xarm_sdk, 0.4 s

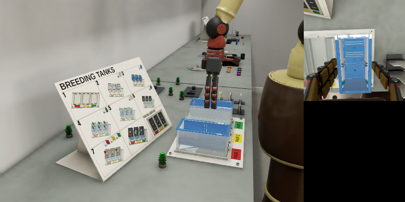R 394 200 99, 0 0 -100, 0 -100 0, 89. Base. Camera 299 1265 479, 29 -89 -34, -95 -31 -1
arm.set_servo_cartesian([394.4, 199.6, 99.3, -179.8, -0.1, 0.2])
arm.set_gripper_position(576)
base.move(0.0, 0.0, 0.0)

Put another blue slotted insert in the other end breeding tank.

arm.set_servo_cartesian([394.8, 199.2, 99.6, -179.9, -0.1, 0.2])
arm.set_gripper_position(647)
base.move(0.0, -0.2, 0.0)
